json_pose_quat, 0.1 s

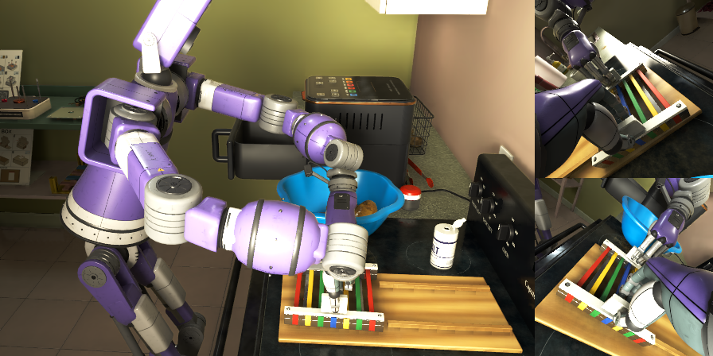R 478 -394 71, 4 5 -100, 6 100 5, 17, tips 15 31 124, 23 63 126, 7 63 125, -10 41 66. L 488 -224 71, 3 -5 -100, 7 100 -5, 18, tips 15 -30 124, 23 -64 125, 7 -63 125, -10 -40 66. Base. Camera 397 -1197 693, -6 91 -41, 100 6 0
{"right": {"position": [0.478, -0.394, 0.071], "rotation": [0.022, 0.032, 0.999, 0.026], "gripper": 0.017, "thumb": [0.015, 0.031, 0.124], "index": [0.023, 0.063, 0.126], "middle": [0.007, 0.063, 0.125], "ring": [-0.010, 0.041, 0.066]}, "left": {"position": [0.488, -0.224, 0.071], "rotation": [0.017, 0.035, 0.999, -0.024], "gripper": 0.018, "thumb": [0.015, -0.030, 0.124], "index": [0.023, -0.064, 0.125], "middle": [0.007, -0.063, 0.125], "ring": [-0.010, -0.040, 0.066]}, "base": [0.000, 0.000, 0.000]}

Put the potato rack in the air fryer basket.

{"right": {"position": [0.478, -0.394, 0.068]}, "left": {"position": [0.488, -0.224, 0.068], "ring": [-0.010, -0.040, 0.067]}}
